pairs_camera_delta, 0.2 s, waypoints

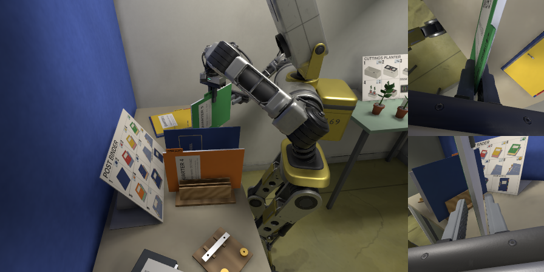R 142 -182 1177, -64 46 -62, -77 -37 52, 26. L 40 -170 1035, 2 81 58, -77 -36 53, 7. Base. Camera 1540, -2 -81 -59

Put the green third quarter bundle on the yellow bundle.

R: position x=-14 y=+10 z=-14 rotation rx=+0.1 ry=+0.1 rz=+0.0 | L: position x=+0 y=-1 z=-1 grip=-6 | base forward=+0 left=+0 turn_left=+0.0
